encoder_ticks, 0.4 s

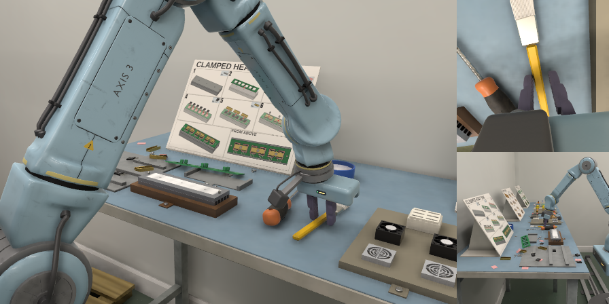R joints 17 24 -7 115 7 32 -37, 518 -181 13, 26 -4 -97, -13 -99 0, 24. Torso joints 356. Base. Camera -153 -412 335, 81 52 -28, 55 -84 2
2247,2325,1967,3352,2128,2410,1625,24,356,0,0,2048

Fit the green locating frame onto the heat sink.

2229,2282,1947,3322,2080,2494,1632,24,356,0,0,2048
